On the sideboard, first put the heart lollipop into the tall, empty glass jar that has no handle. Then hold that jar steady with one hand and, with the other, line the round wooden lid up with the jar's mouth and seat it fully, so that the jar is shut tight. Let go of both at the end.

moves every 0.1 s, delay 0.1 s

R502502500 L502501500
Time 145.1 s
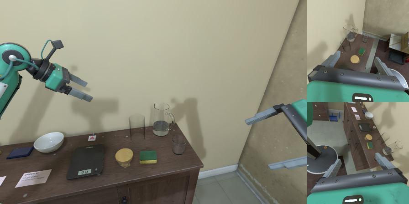C526 R567559323431567527498461592110e643585247 L440549379563565543547513413110e367583313

L504504502
L506509504500499499500
L509518507501497498500
R502501501 L512527510502495497500
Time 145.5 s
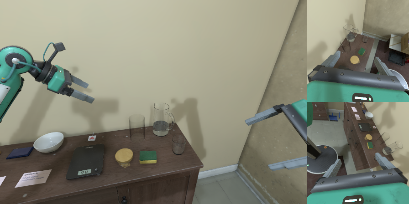C526 R567559323431567527498461592110e643585247 L441553381563563545549513414110e367586312

L516535514502493496500
L519541517502493494500
L520544519502492494500
L519544521503492494500
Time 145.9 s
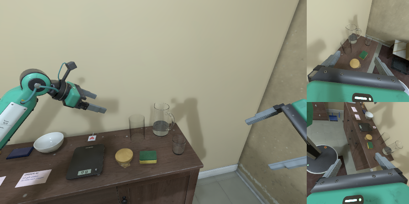C526 R567559323431567527498461592110e643585247 L448569387563557553559511420110e368596306

L517542524503492494500e502522484
L516541528503492494500
L514539533503492494500
L513537536503492494500
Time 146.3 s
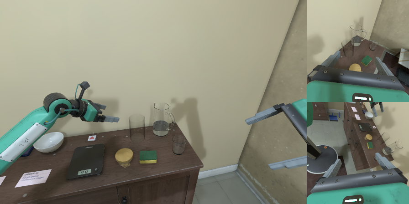C526 R567559323431567527498461592110e643585247 L455588400560548564569508428110e368601304

L512536537502491494500
L512536538502491495500
L512536538503492495500
L511536538503492494500
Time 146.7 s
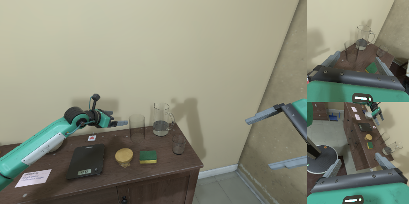C526 R567559323431567527498461592110e643585247 L459602414557542571577505436110e372604308

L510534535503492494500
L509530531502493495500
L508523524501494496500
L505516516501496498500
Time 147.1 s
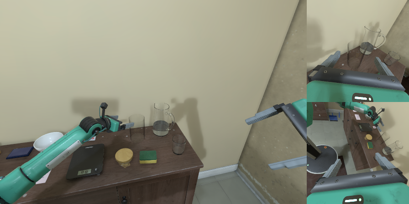C526 R567559323431567527498461592110e642585247 L463614426552535578583500444110e382616312

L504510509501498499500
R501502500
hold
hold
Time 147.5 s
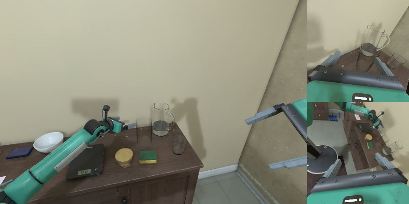C526 R567559323431567527498461592110e642585247 L464616428551534579584500445110e385618313

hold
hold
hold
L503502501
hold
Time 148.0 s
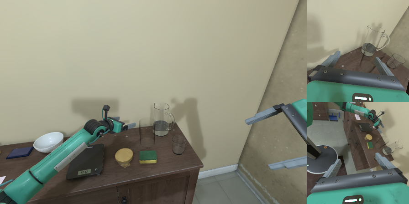C526 R567559323431567527498461592110e642585247 L464616428551534579584500445110e385619313

hold
L503502499
L507503496500501500500
L513504491499502500500
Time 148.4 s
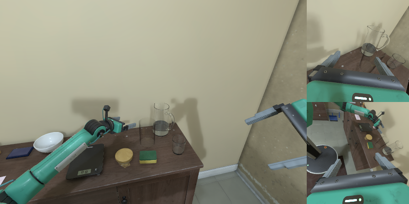C526 R567559323431567527498461592110e642585247 L465617427552534578583500445110e386619313

L521506485499504501500
L529509482499505502500
L533516486498506502500
L534523494498505501500
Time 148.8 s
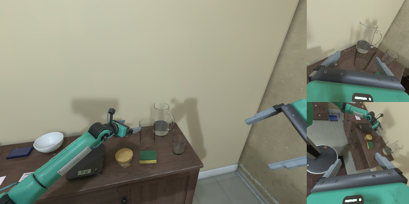C526 R567559323431567527498461592110e642585247 L477621421557537573579500439110e388622313

L531529507499503500500
L529531518499502500500
L526529526
L524525528
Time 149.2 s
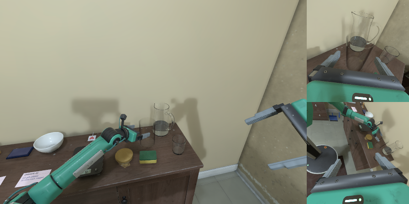C526 R567559323431567527498461592110e642585247 L488632427559537572577500437110e400628318

L521520525
R502501500 L517514520
L512509514
L507505508
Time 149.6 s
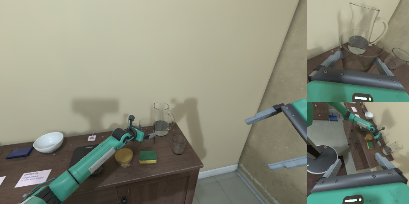C526 R567559323431567527498461592110e642585247 L495638436559537572577500437110e409630324

L504502504
L502501501
hold
L501502500500500500460
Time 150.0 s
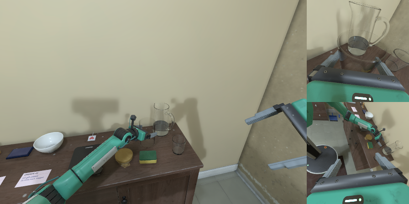C526 R567559323431567527498461592110e642585247 L496638437559537572577500437110e410630324

L501501500500500500460
L501501500500500500460
L501501500500500500490
L501501500500500500490
L501501500500500501490
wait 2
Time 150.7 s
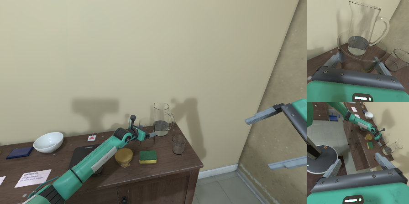C526 R567559323431567527498461592110e642585247 L495638437559537572577500437100e410630324

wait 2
L502499501
L502495501
L501489500
L501484499e490491502
L503481496501501500500e489490502
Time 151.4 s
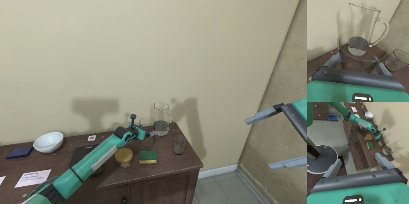C526 R567559323431567527498461592110e642584246 L495635437559538572577500437100e409629325

L507481492501502499500e488490502
L512485485500505499500e487491500
L517490477500508500500e485491498
L524495469500510501500e484491497
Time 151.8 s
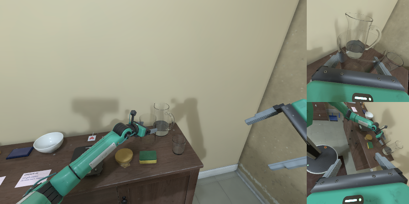C526 R567559323431567527498461592110e642585246 L498628432562537569574500433100e407627326

L529499464500512500500
L532501462500514500500
L534502462500514500500
L535502463501514500500
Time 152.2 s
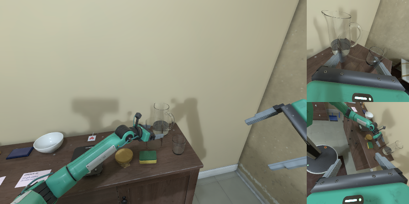C526 R567559323431567527498461592110e642585246 L512628414575537555559500419100e404625325

L534502464500514500500
L528503469500512500500
L522505476500509500500
L515509485500506500500
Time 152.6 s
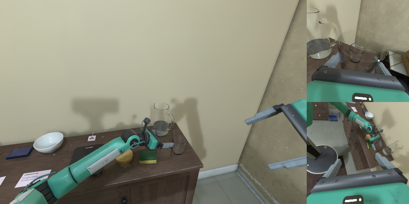C526 R567559323431567527498461592110e642585247 L522628402583537542545500411100e405625326

L510511491
L505512496500501500500
L502513499
L501514500
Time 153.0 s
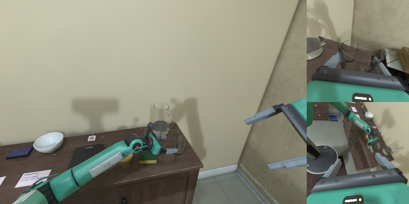C526 R567559323431567527498461592110e642585247 L525633399584537539542500409100e406627325

L501514500
L501512500
L501509501
L501507500
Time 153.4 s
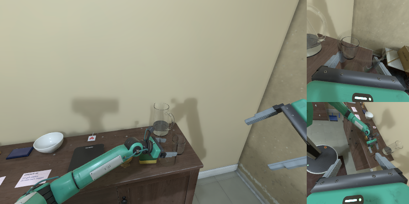C526 R567559323431567527498461592110e642585247 L525638399584537539542500409100e406628324

L502506500500500500510
hold
hold
hold
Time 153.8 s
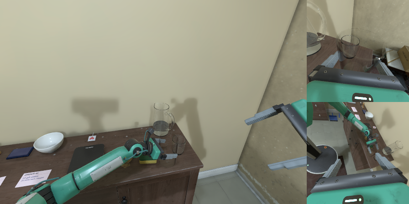C526 R567559323431567527498461592110e642585247 L525640399584537539542500409110e406628324

hold
hold
L496498497
L490495494
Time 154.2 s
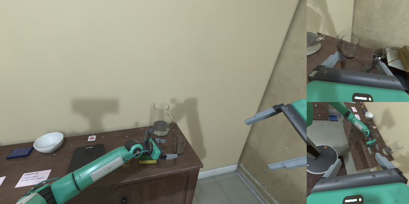C526 R567559323431567527498461592110e642585247 L524639398584537539542500409110e405628324

L480490491
L472486488
L462485490499497501500
L456488495498493501500
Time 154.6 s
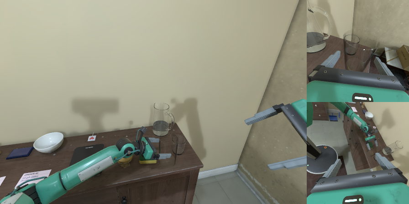C526 R567559323431567527498461592110e642585247 L512633394583538540543500410110e393621320

L452493503497489502500
L450498511496486502500
L448502517496484502500
L447505520496482503500
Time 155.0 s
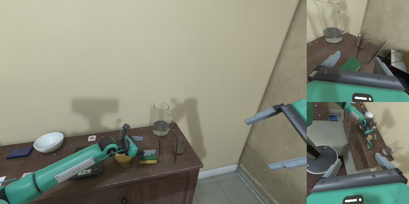C526 R567559323431567527498461592110e642585247 L490631398574542553560497420110e380614311

L446506521495481503500
L445506522495480503500
L445507522495480503500e491503479
L445509523495480503492e494503482
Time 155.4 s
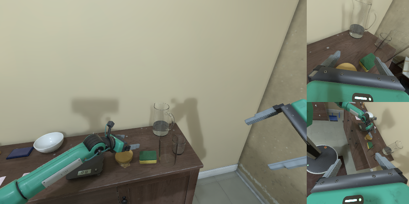C526 R567559323431567527498461592110e642585247 L466633407555549568580495440110e377615302

L446511525495480502500e497505486
L447512526495480502484
L447514527495481503500
L448514528495481503491
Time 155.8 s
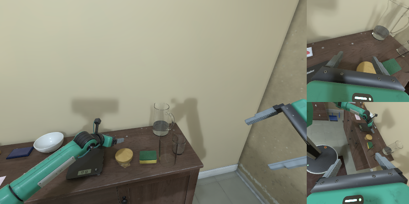C526 R567559323431567527498461592110e642585247 L443637418533555576593494464093e377618300

L449515528495480503500
L449515528495480503491
L449515527495480503500e506499512
L449515526495481503491
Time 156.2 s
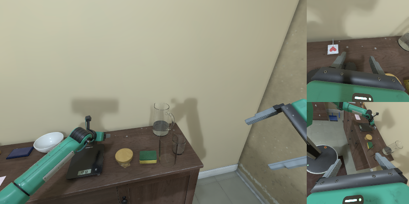C526 R567559323431567527498461592110e642585247 L418644432505563578600497496066e381620304

L454513523496483502500
L462511519496485502500
L474508514497489502500
L484505509498493501500
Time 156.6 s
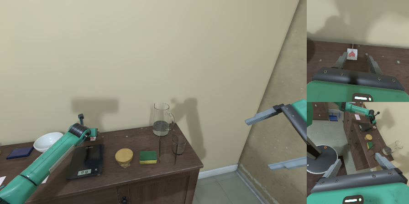C526 R567559323431567527498461592110e643585246 L403647439490566574599500514066e385620310

L493503504
L498502502500499501500
hold
L502501500
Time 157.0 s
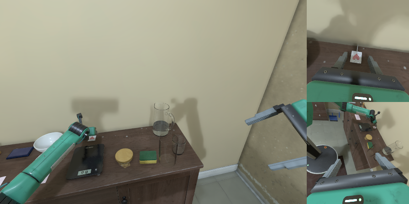C526 R567559323431567527498461592110e643585246 L401648440488566574599500516066e385620311

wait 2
L501504502
L501508504
L500514506
L499518508500501500500
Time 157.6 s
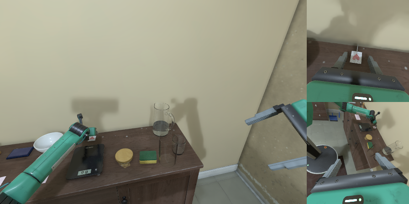C526 R567559323431567527498461592110e643585247 L401651441488567574599500516066e387621312

L499519508
L500520507
L501516506
L501512504
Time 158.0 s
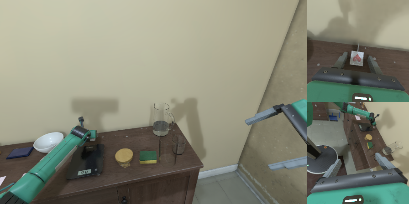C526 R567559323431567527498461592110e643585246 L401658444489566574599500515066e390623314

L501508502
L501505501
hold
hold
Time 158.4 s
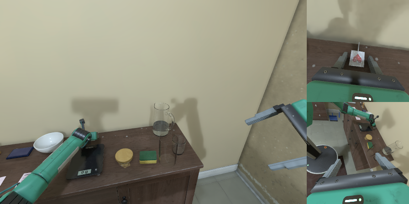C526 R567559323431567527498461592110e643585246 L400661445489566574599500515066e390623314

L502501500500501500476
hold
hold
L501501500500500500494
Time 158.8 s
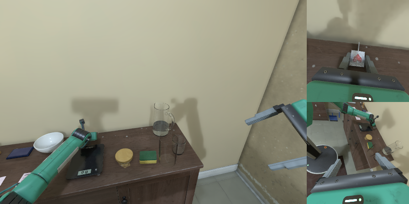C526 R567559323431567527498461592110e643585246 L400661445489566574599500514045e390623314

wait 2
L502496500
L503490500499500500500
L508482498499502500500
L514475495498505501500
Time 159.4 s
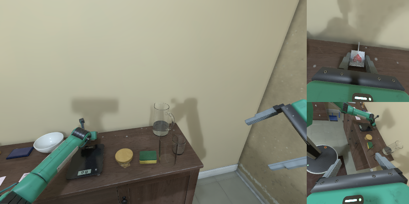C526 R567559323431567527498461592110e643585246 L401656444490567574599500513045e389621314

L522471490497509502500
L530469487496513503500
L537469484495516504500
L541470482495517504500
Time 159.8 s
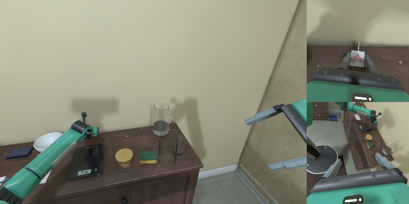C526 R567559323431567527498461592110e643585246 L411644440498570572600504499045e382614314

L543470481494517504500
L543470481494517504500
L543470482494518504500
L543471481494518503500
